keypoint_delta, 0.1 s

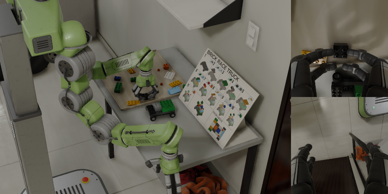R 88 1338 1203, 0 100 0, -28 0 96, 126, tips 18 -74 147, 18 74 147, -18 74 147, -18 -74 147. L 1 1419 1844, 0 100 0, 96 0 26, 25, tips 19 23 131, 18 -19 130, -18 -14 129, -18 14 128. Base. Camera 1439, 0 61 79, 100 0 0

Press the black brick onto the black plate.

R500500500 L500490500486499495514499503t500497499i500506498m500500500r500501500 B500500500
